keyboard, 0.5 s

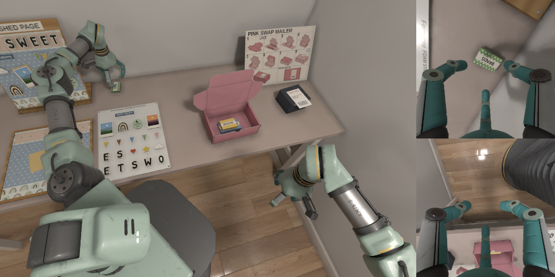R 282 646 198, 0 100 -1, -94 0 33, 61, tips 0 -38 147, 33 19 147, -33 19 147. L -417 744 791, -2 100 5, -93 -4 37, 75, tips 0 46 147, 40 -23 146, -40 -23 146. Base. Camera 822, 6 85 52, 100 -7 0

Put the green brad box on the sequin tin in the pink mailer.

R> x1 L> a8 f54
